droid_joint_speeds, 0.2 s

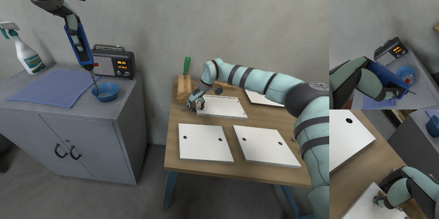R joints 91 65 -83 71 -95 85 106, 589 -311 19, -13 -37 -92, 29 87 -39, 23, tips 13 22 104, 18 57 105, 4 58 105. L joints 112 46 -56 69 107 -113 82, 641 118 310, 1 0 -100, -100 0 -1, 36, tips 18 -14 104, 16 -63 105, 3 -62 105. Torso joints 195. Base. Head -14 32. Camera 180 -23 440, 70 -20 -68, -24 -97 5

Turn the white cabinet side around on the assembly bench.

[0.00, 0.00, 0.00, 0.00, 0.00, 0.00, 0.00, 0.76, 0.000, 0.024, 0.000, 0.000, -0.028, 0.000, 0.000, -0.021, 0.000, 0.00, 0.00, 0.00, 0.00, 0.00, 0.00, 0.00, 0.74, 0.000, 0.000, 0.000, 0.000, 0.000, 0.000, 0.000, 0.000, 0.000, 0.000, 0.000, 0.000, 0.00, 0.00, 0.00]
